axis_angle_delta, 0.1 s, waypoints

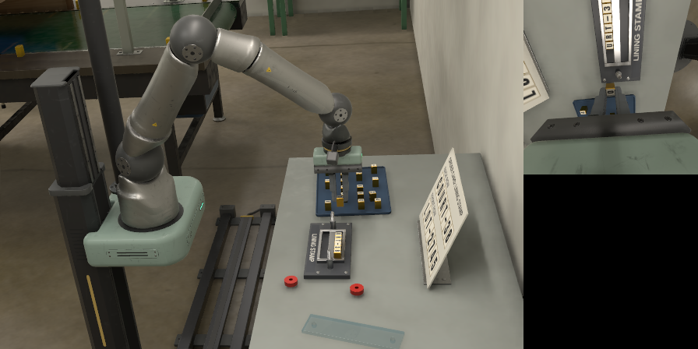R 514 5 95, 0 0 -100, -100 -1 0, 15. Base. Camera 596 -1552 977, -15 87 -46, 99 12 -9

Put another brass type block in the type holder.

position: -0.3 -5.6 -2.3; rotation: -0.35 0.30 -0.89 1.0; gripper: 0.0
base: 0.0 0.0 0.0
